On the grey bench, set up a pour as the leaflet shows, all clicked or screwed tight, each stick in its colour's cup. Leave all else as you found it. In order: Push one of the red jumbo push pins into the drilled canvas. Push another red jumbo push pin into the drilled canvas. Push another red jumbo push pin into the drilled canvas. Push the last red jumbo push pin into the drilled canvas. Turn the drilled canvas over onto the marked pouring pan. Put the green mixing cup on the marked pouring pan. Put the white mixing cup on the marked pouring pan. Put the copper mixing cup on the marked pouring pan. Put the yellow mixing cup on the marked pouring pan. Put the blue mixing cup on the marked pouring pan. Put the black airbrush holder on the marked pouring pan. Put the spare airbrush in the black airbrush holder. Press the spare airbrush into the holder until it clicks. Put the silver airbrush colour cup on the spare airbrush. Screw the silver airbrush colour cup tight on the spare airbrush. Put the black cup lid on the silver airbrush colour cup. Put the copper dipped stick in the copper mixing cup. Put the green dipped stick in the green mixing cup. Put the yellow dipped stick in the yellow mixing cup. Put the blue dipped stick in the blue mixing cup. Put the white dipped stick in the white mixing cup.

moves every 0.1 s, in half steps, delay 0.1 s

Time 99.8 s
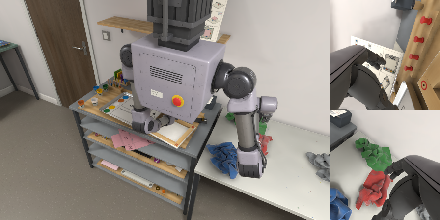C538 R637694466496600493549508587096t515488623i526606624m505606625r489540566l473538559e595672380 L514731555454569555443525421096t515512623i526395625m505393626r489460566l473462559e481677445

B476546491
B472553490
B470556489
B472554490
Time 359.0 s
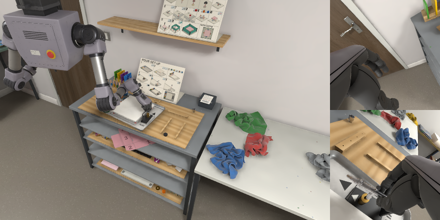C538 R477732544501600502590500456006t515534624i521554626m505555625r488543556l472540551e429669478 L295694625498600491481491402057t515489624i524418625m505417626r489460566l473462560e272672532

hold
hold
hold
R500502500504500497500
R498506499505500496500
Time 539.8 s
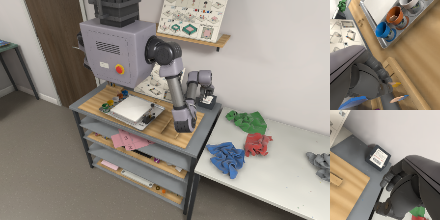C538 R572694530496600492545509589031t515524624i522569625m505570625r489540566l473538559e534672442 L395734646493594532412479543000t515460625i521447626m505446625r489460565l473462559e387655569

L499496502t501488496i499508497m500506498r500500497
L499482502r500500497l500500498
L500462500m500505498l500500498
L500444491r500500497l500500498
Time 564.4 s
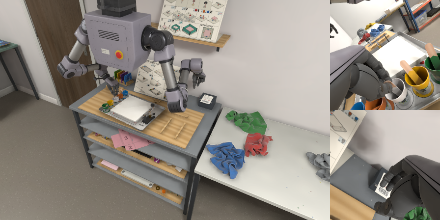C538 R564694570496600492545509589031t515524624i522569625m505570625r489540566l473538559e526672482 L408732593516597481419524553000t515460624i521447625m505447625r488458556l472460551e349660553

Lt500501500i500499500m500499500
Li500499500m500499500
Lt500503500i500497500m500497500
Lt500507500i501492500m500493500r500501503l500501502
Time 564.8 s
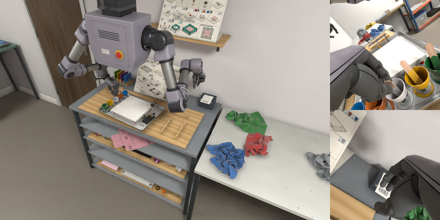C538 R564694570496600492545509589031t515524624i522569625m505570625r489540566l473538559e526672482 L408732593516597481419524553002t515462624i521445625m505445625r488458556l472460551e349660553

Lt500509500i501491500m500491500r500501505l500501504
Lr500501505l500501505
Li500496500r500501506l500501505
Lr500501505l500501504
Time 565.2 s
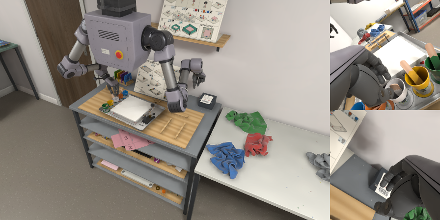C538 R564694570496600492545509589031t515524624i522569625m505570625r489540566l473538559e526672482 L408732593516597481419524553018t515470624i522437625m505437625r488459561l473461555e349660553

Lr500501504l500501504
hold
hold
hold
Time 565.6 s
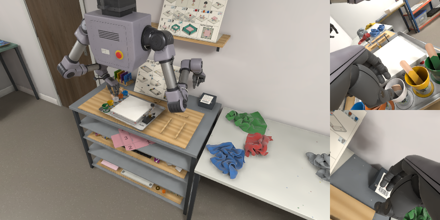C538 R564694570496600492545509589031t515524624i522569625m505570625r489540566l473538559e526672482 L408732593516597481419524553020t515471624i522436625m505436625r489460566l473462559e349660553

hold
hold
L500498500
L497484501
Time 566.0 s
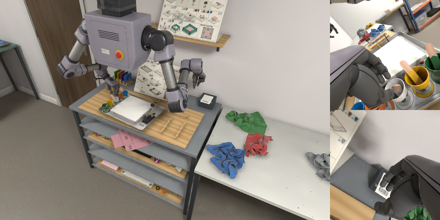C538 R564694570496600492545509589031t515524624i522569625m505570625r489540566l473538559e526672482 L408732593516597481419524553020t515471624i522436625m505436625r489460566l473462560e349660553

L496468503
L494452503
L495440506
L494424503
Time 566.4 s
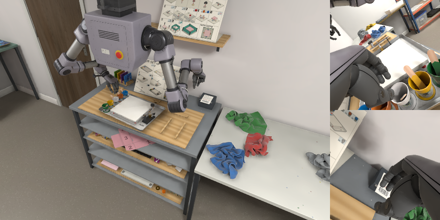C538 R564694570496600492545509589031t515524624i522569625m505570625r489540566l473538559e526672482 L407725594516597481419524553020t515471624i522436625m505436625r489460566l473462560e343655555

L496412503501500498500
L497410501
L500414500
L502426501
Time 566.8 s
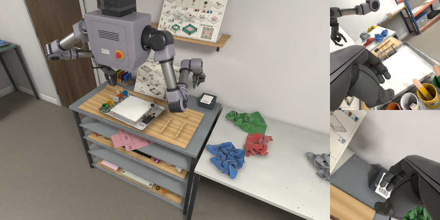C538 R563694570496600492545509589031t515524624i522569625m505570625r489540566l473538559e526672482 L407706594516597482419523554020t515471624i522436625m505436625r489460566l473462560e326628573

L501440498
L500456500
L499478502
L502494501500500500500
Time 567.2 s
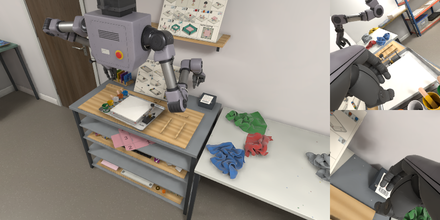C538 R563694570496600492545509589031t515524624i522569625m505570625r489540566l473538559e526672482 L407696594516597482419523554020t515471624i522436625m505436625r489460566l473462560e325605591

hold
hold
hold
hold
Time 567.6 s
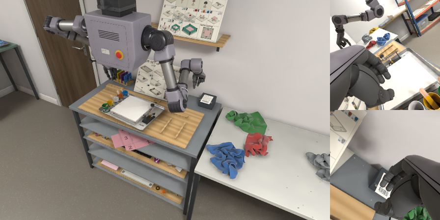C538 R564694570496600492545509589031t515524624i522569625m505570625r489540566l473538559e526672482 L407696594516597482419523554020t515471624i522436625m505436625r489460566l473462560e326602593

hold
hold
hold
hold
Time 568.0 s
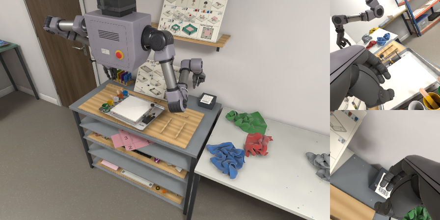C538 R564694570496600492545509589031t515524624i522569625m505570625r489540566l473538559e526672482 L407696594516597482419523554020t515471624i522436625m505436625r489460566l473462560e326602593

hold
hold
hold
hold
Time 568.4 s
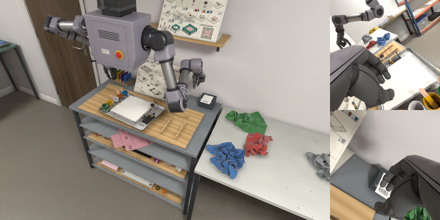C538 R564694570496600492545509589031t515524624i522569625m505570625r489540566l473538559e526672482 L407696594516597482419523554020t515471624i522436625m505436625r489460566l473462560e326602593

done
